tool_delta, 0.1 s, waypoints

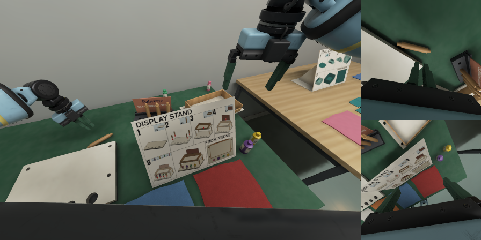R 185 179 293, 0 100 0, 100 0 -2, 110. L -434 446 364, 28 96 1, 64 -19 75, 11. Base. Camera 1372, 0 74 67, 100 0 0

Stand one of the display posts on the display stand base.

R500500499500500500500 L500497510489494475506 B500500500
